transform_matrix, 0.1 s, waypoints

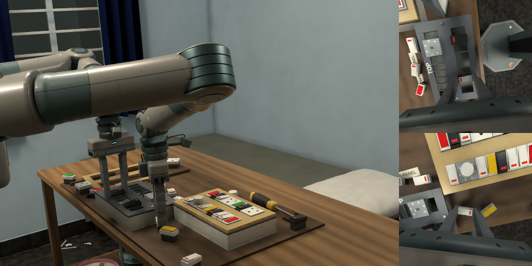R 464 -170 44, 0 0 -100, -38 -93 0, 44. L 435 45 69, 0 0 -100, -100 2 0, 44. Base. Camera -80 -1215 544, 53 81 -23, 83 -56 -6
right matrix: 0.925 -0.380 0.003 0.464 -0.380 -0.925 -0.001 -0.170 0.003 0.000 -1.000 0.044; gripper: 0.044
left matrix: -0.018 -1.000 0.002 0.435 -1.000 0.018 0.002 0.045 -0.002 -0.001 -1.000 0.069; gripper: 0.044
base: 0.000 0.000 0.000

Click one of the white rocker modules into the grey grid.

right matrix: 0.925 -0.380 0.001 0.467 -0.380 -0.925 -0.001 -0.169 0.001 0.000 -1.000 0.045; gripper: 0.035
left matrix: -0.030 -1.000 -0.004 0.434 -1.000 0.030 -0.003 0.045 0.004 0.004 -1.000 0.053; gripper: 0.035
